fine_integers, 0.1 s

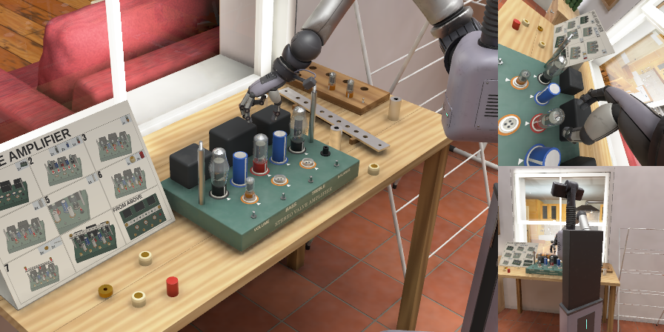R 535 -68 200, 1 1 -100, 99 16 1, 45, tips 13 11 104, 19 68 105, 6 68 105, -8 34 55. Base. Camera 493 1513 1080, 4 -84 -54, -100 -6 2
53461,-6797,20047,20333,23934,120,4483,1261,1074,10397,1942,6813,10506,564,6821,10503,-821,3389,5530,0,0,0

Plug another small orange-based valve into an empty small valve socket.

51683,-15323,19973,23102,21281,-73,4476,1268,1082,10399,1938,6820,10503,569,6830,10498,-823,3389,5548,8,2,1
